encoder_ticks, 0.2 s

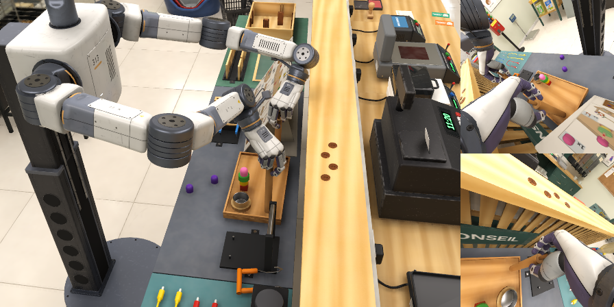R joints 87 18 -103 91 51 -89 112, 602 -64 999, 0 0 -100, 84 -55 0, 20, tips 15 29 124, 24 64 125, 5 64 125, -9 41 57, -22 42 52. L joints 73 24 -70 49 107 -95 -98, 612 164 1000, 0 -1 -100, 53 85 -1, 21, tips 16 -29 124, 24 -65 125, 6 -65 125, -10 -41 56, -22 -41 51. Torso joints 794. Camera 659 -1074 1887, -13 76 -64, 99 15 -2
3036,2252,878,3082,2632,1036,3319,20,15,29,124,24,64,125,5,64,125,-9,41,57,-22,42,52,2878,2326,1250,2604,3265,966,928,21,16,-29,124,24,-65,125,6,-65,125,-10,-41,56,-22,-41,51,794

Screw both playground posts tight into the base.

3051,2334,856,3158,2591,1212,3102,21,15,29,124,24,65,125,5,65,125,-9,41,57,-22,42,52,2835,2438,1264,2795,3249,1162,1226,24,16,-27,124,24,-66,126,6,-66,125,-10,-41,58,-21,-41,52,794
